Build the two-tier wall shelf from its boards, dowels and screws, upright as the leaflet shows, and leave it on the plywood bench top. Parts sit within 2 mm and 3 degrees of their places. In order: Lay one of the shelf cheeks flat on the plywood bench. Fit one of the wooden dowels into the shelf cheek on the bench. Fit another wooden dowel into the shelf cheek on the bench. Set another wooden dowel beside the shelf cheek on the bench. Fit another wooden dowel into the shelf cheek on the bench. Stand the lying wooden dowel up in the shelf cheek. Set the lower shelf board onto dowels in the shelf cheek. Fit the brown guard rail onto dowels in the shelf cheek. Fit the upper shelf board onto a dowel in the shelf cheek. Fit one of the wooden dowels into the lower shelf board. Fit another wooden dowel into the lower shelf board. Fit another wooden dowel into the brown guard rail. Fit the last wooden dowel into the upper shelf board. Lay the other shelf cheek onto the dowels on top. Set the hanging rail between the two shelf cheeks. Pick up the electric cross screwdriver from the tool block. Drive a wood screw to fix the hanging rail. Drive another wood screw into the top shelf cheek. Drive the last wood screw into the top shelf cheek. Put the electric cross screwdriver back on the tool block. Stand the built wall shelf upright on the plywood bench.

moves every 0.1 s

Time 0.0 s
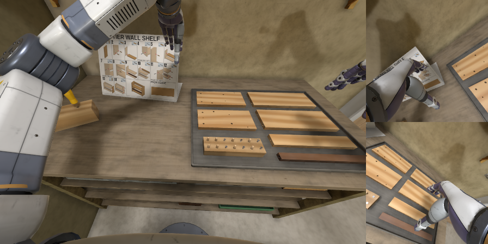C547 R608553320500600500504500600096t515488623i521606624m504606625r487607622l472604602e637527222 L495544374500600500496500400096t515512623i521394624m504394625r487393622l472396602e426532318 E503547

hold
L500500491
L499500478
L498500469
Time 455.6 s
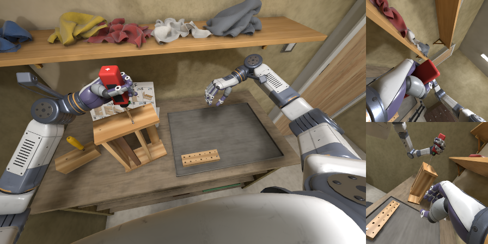C552 R536607362467590471410461479030t515524624i521569625m504569626r488570622l472572609e603585312 L463556325596489475476512404000t520459618i521446620m506457618r489458611l473440610e384607247 E486552

L498511503
hold
hold
hold
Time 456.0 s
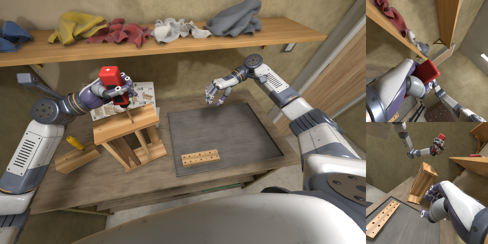C552 R536607362467590471410461479030t515524624i521569625m504569626r488570622l472572609e603585312 L463557325596489475476512404000t520459618i521446620m506457618r489458611l473440610e384607247 E486552

hold
hold
L499509503
hold
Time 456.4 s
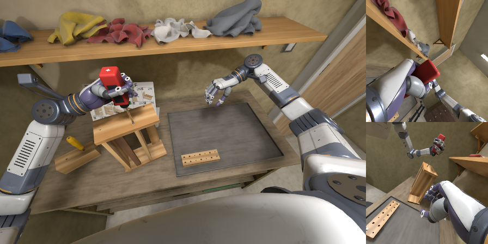C552 R536607362467590471410461479030t515524624i521569625m504569626r488570622l472572609e603585312 L463557325596489475476512404000t520459618i521446620m506457618r489458611l473440610e384607247 E486552

L499509503
L499510503
hold
L499510503
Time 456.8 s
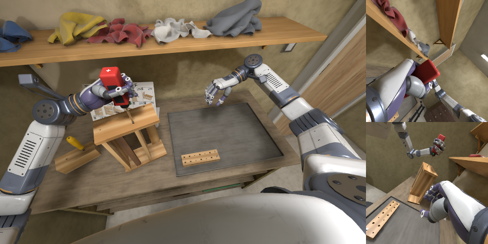C552 R536607362467590471410461479030t515524624i521569625m504569626r488570622l472572609e603585312 L463557325596489475476512404000t520459618i521446620m506457618r489458611l473440610e384607247 E486552

L499510503
L499510503
hold
L499510502
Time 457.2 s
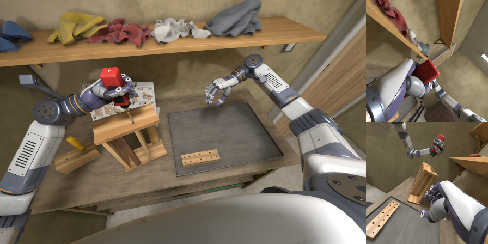C552 R536607362467590471410461479030t515524624i521569625m504569626r488570622l472572609e603585312 L463558325596489475476512404000t520459618i521446620m506457618r489458611l473440610e384607247 E486552

hold
L499511503
hold
hold
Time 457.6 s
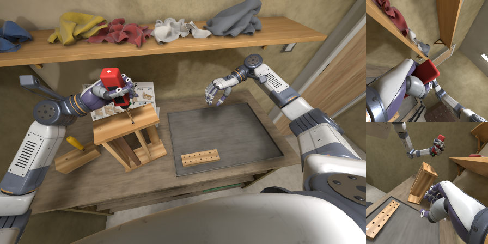C552 R536607362467590471410461479030t515524624i521569625m504569626r488570622l472572609e603585312 L463558325596489475477512404000t520459618i521446620m506457618r489458611l473440610e384607246 E486552

L499511503
hold
L499511503
hold
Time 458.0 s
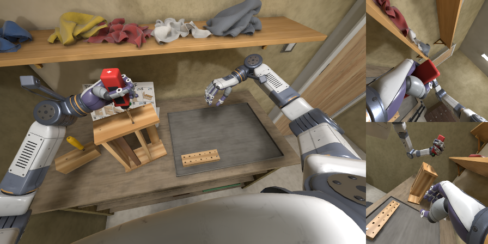C552 R536607362467590471410461479030t515524624i521569625m504569626r488570622l472572609e603585312 L463558325596489475477512404000t520459618i521446620m506457618r489458611l473440610e384608246 E486552

L498511503
L498511503
L499512503
hold
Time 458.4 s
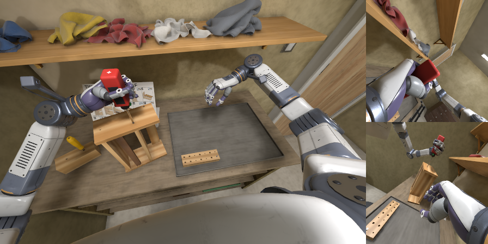C552 R536607362467590471410461479030t515524624i521569625m504569626r488570622l472572609e603585312 L463559325596489475477512404000t520459618i521446620m506457618r489458611l473440610e384608246 E486552

hold
L498512503
hold
L499512503
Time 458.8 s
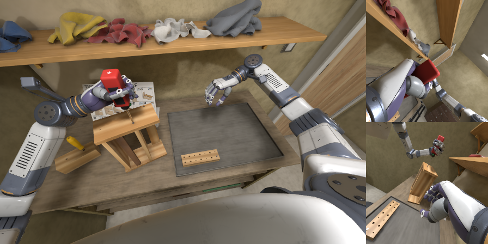C552 R536607362467590471410461479030t515524624i521569625m504569626r488570622l472572609e603585312 L463559325596489475477513404000t520459618i521446620m506457618r489458611l473439610e384608246 E486552

hold
hold
hold
hold
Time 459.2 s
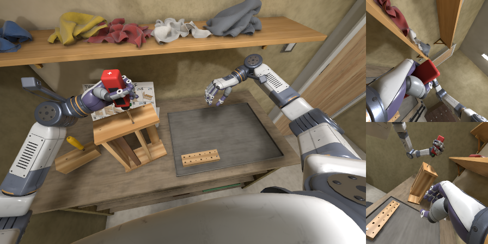C552 R536607362467590471410461479030t515524624i521569625m504569626r488570622l472572609e603585312 L463559325596489475477513404000t520459618i521446620m506457618r489458611l473440610e384608246 E486552

hold
hold
hold
hold
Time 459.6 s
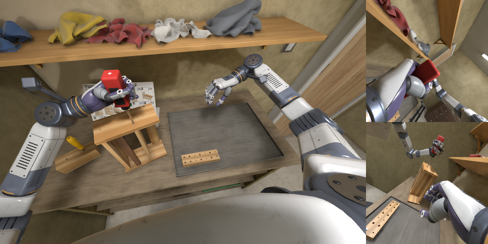C552 R536607362467590471410461479030t515524624i521569625m504569626r488570622l472572609e603585312 L463559325596489475477512404000t520459618i521446620m506457618r489458611l473440610e385608246 E486552

hold
hold
hold
hold
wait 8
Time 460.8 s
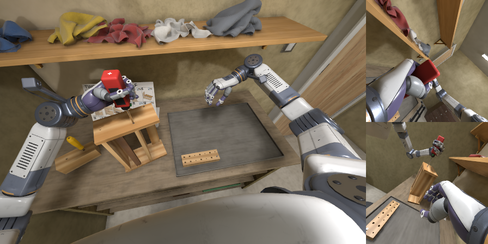C552 R536607362467590471410461479030t515524624i521569625m504569626r488570622l472572609e603585312 L463559325596489476477512403000t520459618i521446620m506457618r489458611l473440610e385608246 E486552

L498500502
L498488501
L502472500498501496500e494489511
L511462496500499496500e492485514
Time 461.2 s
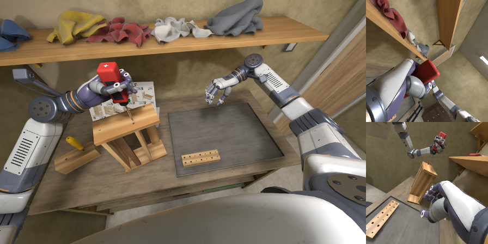C552 R536607362467590471410461479030t515524624i521569625m504569626r488570622l472572609e604585310 L464552324596486475477511403000t519459618i521446620m506457618r489458611l472439610e384605246 E486552

L528477490501497495500e499495508
L542499487501495493500e508508501
L548515488500494493500
L548521490501494494500
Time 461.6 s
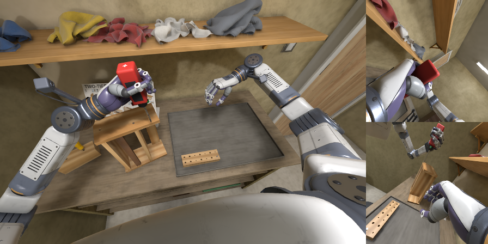C552 R536607362467590471410461479030t515524624i521569625m504569626r488570622l472572609e603585311 L481551320596477481484514402000t519459618i521446620m506457618r489458611l472439610e385607249 E486552

L545525493501495496500
L544528494501496497500
L542529496501497498500
L541531498501497500500
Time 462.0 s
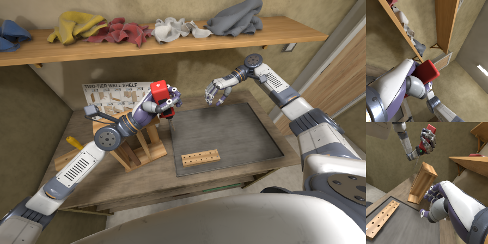C552 R536607362467590471410461479030t515524624i521569625m504569626r488570622l472572609e604585311 L499563319595472486490516402000t519459618i521446620m506457618r489458611l472439610e393613252 E486552

L541533500501497501500e527518505
L539534502501497502500e534524500
L538536503500497502500
L537536504500497503500
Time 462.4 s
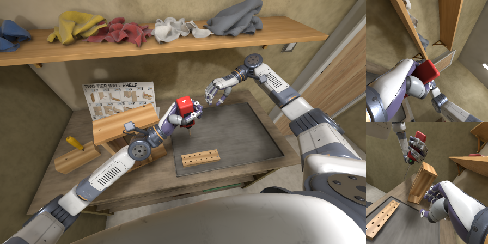C552 R536607362467590471410461479030t515524624i521569625m504569626r488570622l472572609e604585311 L515577319596474490494517402000t519459618i521446620m506457618r489458611l472439610e406621253 E486552

L537536504500497504500
L536535505500497504500
L537537505499496504500
L536536506499495504500
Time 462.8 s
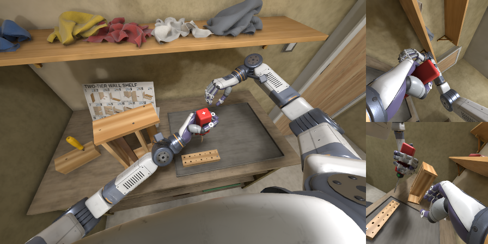C552 R536607362467590471410461479030t515524624i521569625m504569626r488570622l472572609e604585311 L531591322598478495498516401000t519459618i521446620m506457618r489458611l472439610e420627252 E486552

L537536505498495504500
L537535505498494504500
L538535505498493504500
L537535505498493504500
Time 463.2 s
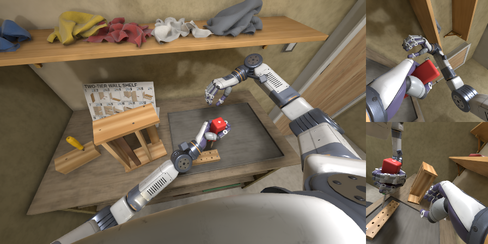C552 R536607362467590471410461479030t515524624i521569625m504569626r488570622l472572609e604585311 L546606325598483504506514401000t519459618i521446620m506457618r489458611l472439610e437633248 E486552

L535534504497493504500e539504489
L531532504497493503500e531501496
L523530502498494502500e516497507
L513527502499496502500e503495515
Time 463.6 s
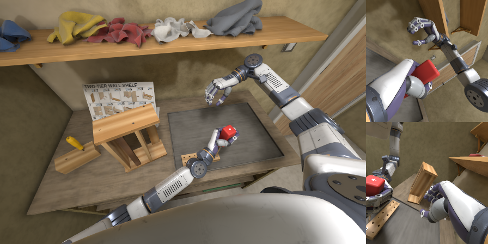C552 R536607362467590471410461479030t515524624i521569625m504569626r488570622l472572609e603585311 L558620326598486513514511402000t519459618i521446620m506457618r489458611l472439610e448633248 E486552

L505525501e494493519
L500521501e492493519
L499513501
hold
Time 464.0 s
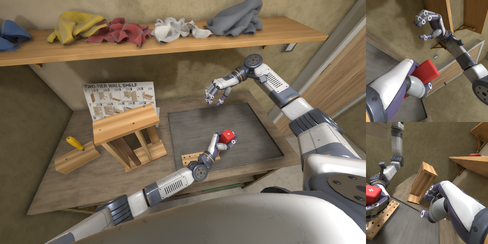C552 R536607362467590471410461479030t515524624i521569625m504569626r488570622l472572609e604585311 L559627326598487513515511402000t519459618i521446620m506457618r489458611l472439610e446630256 E486552

L500500500
hold
hold
hold
L500501499
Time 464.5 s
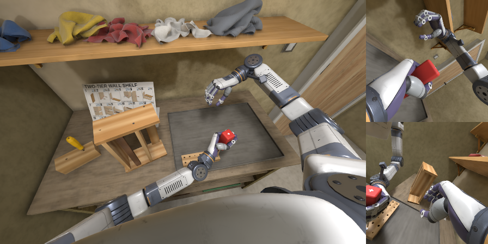C552 R536607362467590471410461479030t515524624i521569625m504569626r488570622l472572609e604585311 L559627327598487513515511402000t519459618i521446620m506457618r489458611l472439610e446630256 E486552

L501503499e499498505
L501504499e498497509
L501505500e497496509
L500505500e498497507
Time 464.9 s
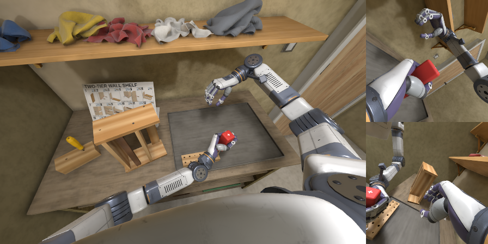C552 R536607362467590471410461479030t515524624i521569625m504569626r488570622l472572609e604585311 L559629326598487513515511402000t519459618i521446620m506457618r489458611l472439610e445629258 E486552

L500505500e498496507
L500505500e498496508
L500505500e499497507
hold
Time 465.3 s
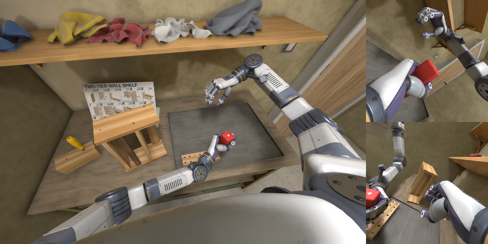C552 R536607362467590471410461479030t515524624i521569625m504569626r488570622l472572609e604585311 L559629327598487513515511402000t520459618i521446620m506457618r489458611l472439610e444627262 E486552

L500503500
L499498500499500500500
L499491500
L499481500e496499501
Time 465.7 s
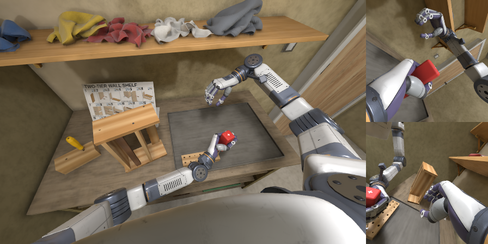C552 R536607362467590471410461479030t515524624i521569625m504569626r488570622l472572609e603585311 L559627326598487514515510402000t519459618i521446620m506457618r489458611l472439610e444628261 E486552

L500476499e495497505
L500472499e497499502
L501470500
L500480500
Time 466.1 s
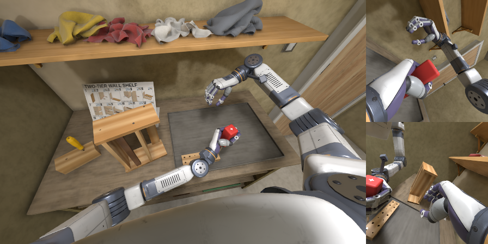C552 R536607362467590471410461479030t515524624i521569625m504569626r488570622l472572609e604585311 L559616326598487513515510402000t519459618i521446620m506457618r489458611l472439610e442627261 E486552

L500492500
hold
hold
hold
L501511499
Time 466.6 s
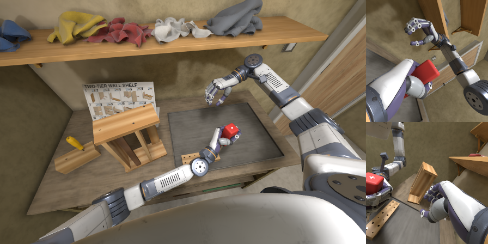C552 R536607362467590471410461479030t515524624i521569625m504569626r488570622l472572609e604585311 L559616326598487514515510402000t519459618i521446620m506457618r489458611l472439610e442628261 E486552

L501521499
L500526500
L499522501
L500517500
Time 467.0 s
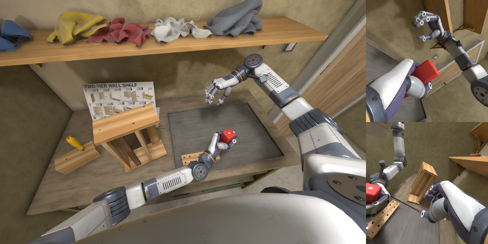C552 R536607362467590471410461479030t515524624i521569625m504569626r488570622l472572609e604585311 L559626326598487513515510402000t519459618i521446620m506457618r489458611l472439610e443627262 E486552

L500511500
L500506500
L500504500
hold
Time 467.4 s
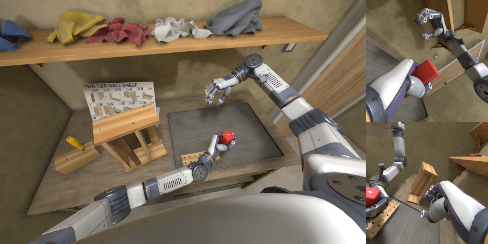C552 R536607362467590471410461479030t515524624i521569625m504569626r488570622l472572609e604585311 L559628326598487513515511402000t519459618i521446620m506457618r489458611l472439610e443627263 E486552

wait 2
L499501500
L499503499
L499504499
L500504500
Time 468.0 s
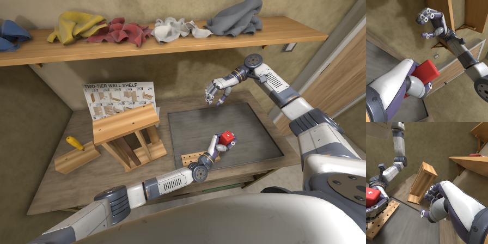C552 R536607362467590471410461479030t515524624i521569625m504569626r488570622l472572609e604585311 L559629326598487514515510402000t519459618i521446620m506457618r489458611l472439610e443627263 E486552

L500505500
L500505500
hold
L499502500
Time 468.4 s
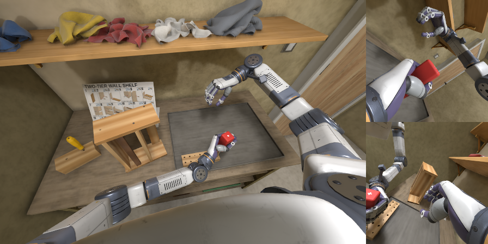C552 R536607362467590471410461479030t515524624i521569625m504569626r488570622l472572609e604585311 L559630326598487513515511402000t519459618i521446620m506457618r489458611l472439610e444627263 E486552

L499497500
L499490501
L500481500e498501498
L500476499
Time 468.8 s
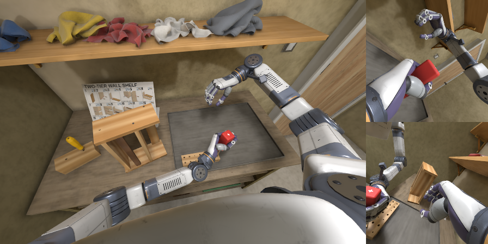C552 R536607362467590471410461479030t515524624i521569625m504569626r488570622l472572609e603585311 L559628326598487514515510402000t519459618i521446620m506457618r489458611l472439610e443627262 E486552

L500471499
L500471500
L500480500
L500492500
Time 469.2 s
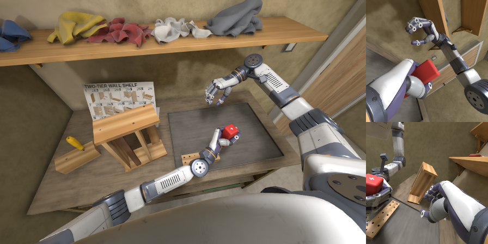C552 R536607362467590471410461479030t515524624i521569625m504569626r488570622l472572609e604585311 L559616326598487513515510402000t519459618i521446620m506457618r489458611l472439610e443629259 E486552

hold
L500499500
hold
hold
L497490500500500500500
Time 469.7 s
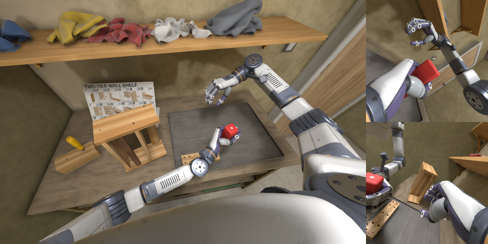C552 R536607362467590471410461479030t515524624i521569625m504569626r488570622l472572609e604585311 L559615326598487513515510402000t519459618i521446620m506457618r489458611l472439610e443629259 E486552

L492481500501500499500
L477475500502501498500
L463474500503502497500e465496502
L454473500504503496500e458494500
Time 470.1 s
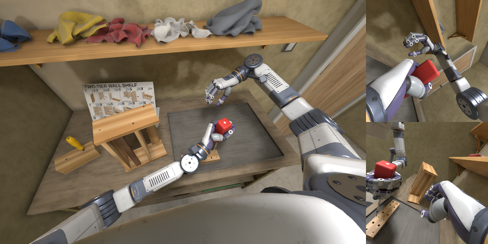C552 R536607362467590471410461479030t515524624i521569625m504569626r488570622l472572609e603585311 L547605326598483511514513402000t519459618i521446620m506457618r489458611l472439610e435628259 E486552

L454474499504503495500e459494497
L455473498502504495500
L456471497500504495500
L456470496499504495500
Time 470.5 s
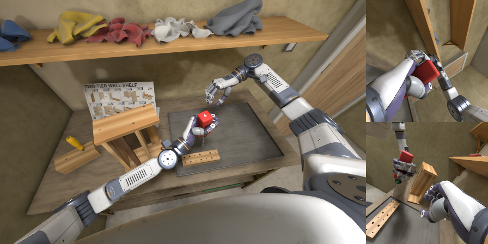C552 R536607362467590471410461479030t515524624i521569625m504569626r488570622l472572609e603585311 L529593325597476506510514401000t519459618i521446620m506457618r489458611l472439610e418625257 E486552

L457471496499504495500e463488492
L457470496498505495500e464486492
L458469496497505495500e466485490
L458468495496505496500e467485488
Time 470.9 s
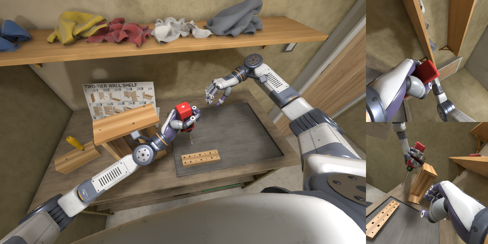C552 R536607362467590471410461479030t515524624i521569625m504569626r488570622l472572609e604585311 L511581323595469501504510401000t519459618i521446620m506457618r489458611l472439610e403619253 E486552

L459469494496506496500e472488484
L458468494496506496500
L457469495496505497500e483496477
L457469495497505498500e488499476
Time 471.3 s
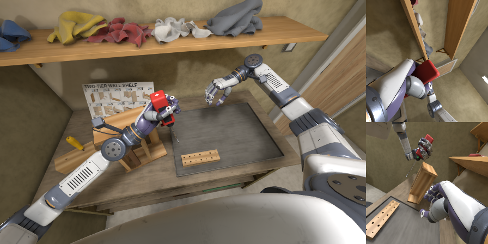C552 R536607362467590471410461479030t515524624i521569625m504569626r488570622l472572609e604585311 L493568320593464496497504400000t519459618i521446620m506457618r489458611l472439610e392614246 E486552

L458472496496505498500e487496479
L457469495497505498500e483489484
L456470496497505499500e482488485
L455471497498505501500e483487487
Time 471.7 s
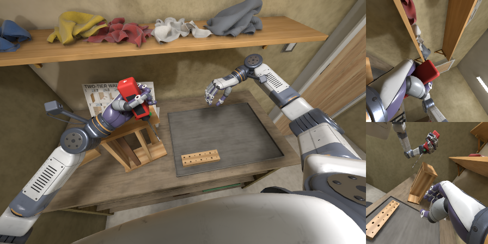C552 R536607362467590471410461479030t515524624i521569625m504569626r488570622l472572609e604585311 L475556318592462491490499401000t519459618i521446620m506457618r489458611l472439610e386611238 E486552

L454473497500504502500e484486489
L453475498501503504500e485486490
L452476499502503505500e486485493
L451478501504502507500e487485497
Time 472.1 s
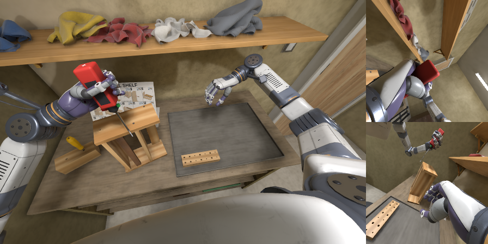C552 R536607362467590471410461479030t515524624i521569625m504569626r488570622l472572609e604585311 L455546317594469486485500401000t519459618i521446620m506457618r489458611l472439610e379605234 E486552

L451481503506502509500e488485500
L454485504507501509500e490486502
L459489504508500509500e493488503
L469497503507500508500e496494502
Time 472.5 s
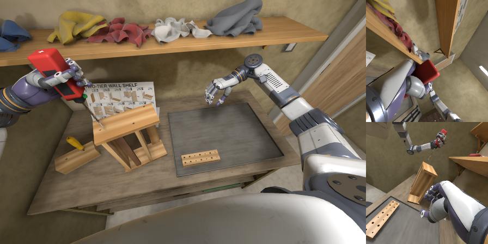C552 R536607362467590471410461479030t515524624i521569625m504569626r488570622l472572609e604585311 L437542318597482483484507401000t519459618i521446620m506457618r489458611l472439610e375599233 E486552

L479504502505500506500e499498501
L490511502e501503498
L497514501
L500510500
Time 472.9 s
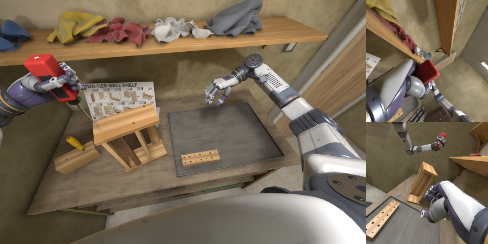C552 R536607362467590471410461479030t515524624i521569625m504569626r488570622l472572609e604585311 L433546318598486483484510402000t519459618i521446620m506457618r489458611l472439610e375600233 E486552

hold
hold
hold
L501502501
L501505501
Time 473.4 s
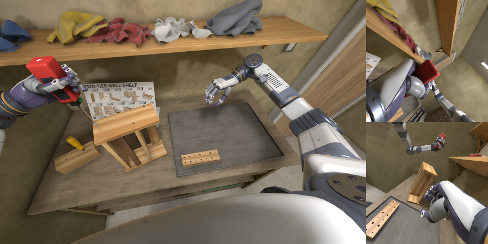C552 R536607362467590471410461479030t515524624i521569625m504569626r488570622l472572609e604585311 L433547318598486483484510402000t519459618i521446620m506457618r489458611l472439610e376601232 E486552

L500507501
L500506500
L500505499
L500504499
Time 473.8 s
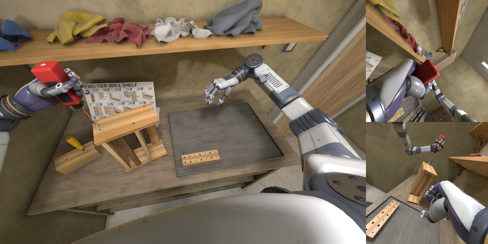C552 R536607362467590471410461479030t515524624i521569625m504569626r488570622l472572609e604585311 L433550318598486483484510402000t519459618i521446620m506457618r489458611l472439610e377602232 E486552

L501504500
L501503500
hold
L500500500
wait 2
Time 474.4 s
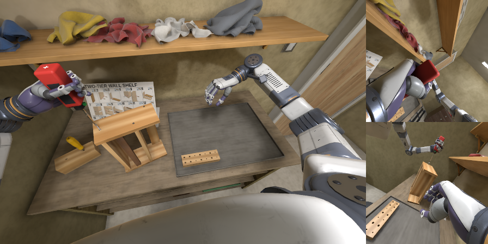C552 R536607362467590471410461479030t515524624i521569625m504569626r488570622l472572609e604585311 L433551318598486483484510402000t519459618i521446620m506457618r489458611l472439610e377603231 E486552

hold
L500503499
L500507499
L501510500
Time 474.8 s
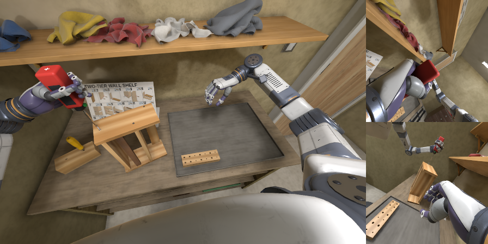C552 R536607362467590471410461479030t515524624i521569625m504569626r488570622l472572609e604585311 L433553318598486483484510402000t519459618i521446620m506457618r489458611l472439610e378603231 E486552

L502510501
L502509501
L502508501
L501510501
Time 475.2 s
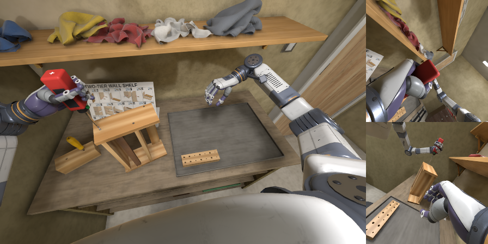C552 R536607362467590471410461479030t515524624i521569625m504569626r488570622l472572609e603585311 L434555319598487483484511402000t520459618i521446620m506457618r489458611l472439610e378605231 E486552

L500510502
L499511503
hold
hold
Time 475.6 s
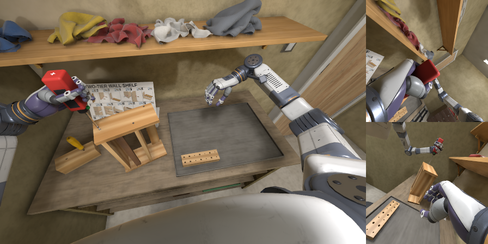C552 R536607362467590471410461479030t515524624i521569625m504569626r488570622l472572609e603585312 L434555319598489483484511402000t520459618i521446620m506457618r489458611l473440610e378604231 E486552

L498511503498501498500
hold
hold
hold
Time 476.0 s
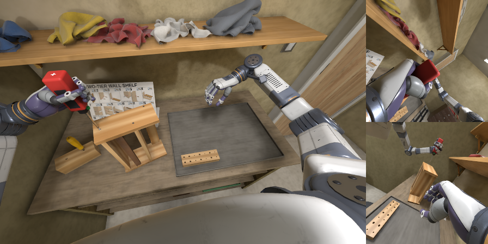C552 R536607362467590471410461479030t515524624i521569625m504569626r488570622l472572609e603585312 L434556318598490483484511402000t520459618i521446620m506457618r489458611l473440610e378604231 E486552

L498511504
hold
hold
L497511503
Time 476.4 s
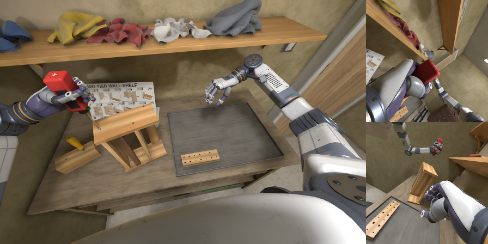C552 R536607362467590471410461479030t515524624i521569625m504569626r488570622l472572609e603585312 L434556319598489483484511402000t520459618i521446620m506457618r489458611l473440610e378605231 E486552

hold
hold
L498511503
hold
